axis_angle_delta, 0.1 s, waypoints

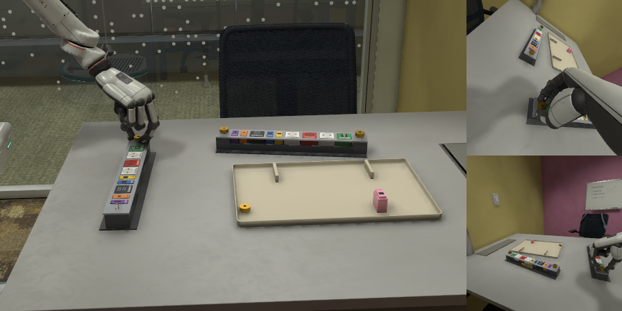R 523 135 66, 0 0 -100, 90 -44 0, 18, tips 22 47 176, 33 87 178, 9 86 177, -14 57 91, -30 56 83. Base. Camera 624 -1525 741, 9 91 -41, 99 -11 -2

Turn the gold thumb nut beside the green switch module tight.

position: 0.0 0.0 0.0; rotation: 0.01 -0.02 -1.00 8.8; gripper: 0.3; thumb: 0.1 1.2 -0.3; index: -0.1 -0.6 -0.2; middle: -0.1 -0.6 -0.2; ring: 0.0 0.0 -0.4; little: 0.1 0.1 -0.4
base: 0.0 0.0 0.0
